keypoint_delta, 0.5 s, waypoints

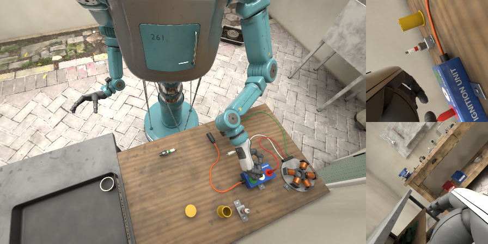R -453 716 437, -9 -1 -100, -99 7 9, 96, tips 15 -12 123, 21 106 124, 4 106 125. L 323 600 140, 89 41 -20, 23 -2 97, 9, tips 17 -30 106, 18 -64 108, 6 -45 65. Base. Camera 1460, 4 88 47, 100 -5 0

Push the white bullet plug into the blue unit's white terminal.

R500500500 L511433517430593519437585509t500502500i500498500m500501509 B500500500
